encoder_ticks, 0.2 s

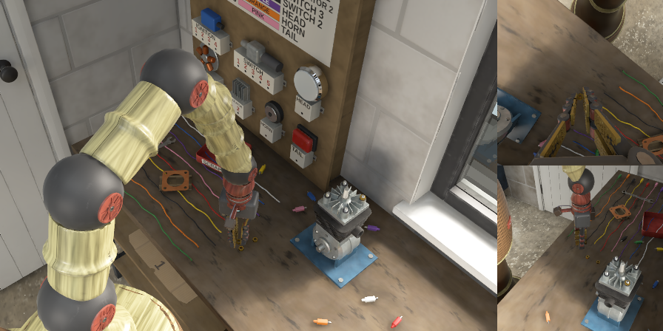R joints 15 19 44 95 0 21 -22, 500 -124 91, 0 0 -100, -11 99 0, 12. Torso joints 334. Base. Camera -320 -410 1306, 65 21 -73, 32 -95 2
2218,2263,2553,3133,2048,2286,1803,12,334,0,0,2048

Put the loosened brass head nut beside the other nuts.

2192,2290,2581,3134,2054,2232,1998,7,334,0,0,2048
